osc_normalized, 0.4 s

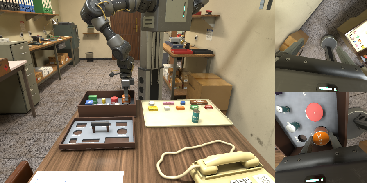R 235 -500 64, 0 0 -100, -83 56 0, 51. L 538 377 567, 0 0 -100, 0 -100 0, 110. Base. Camera 1045 -1031 489, -74 56 -37, 60 80 0

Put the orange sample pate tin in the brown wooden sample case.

[0.002, -0.002, -0.033, 0.000, 0.000, 0.000, 0.22, 0.000, 0.000, 0.000, 0.000, 0.000, 0.000, -1.00, 0.000, 0.000, 0.000]
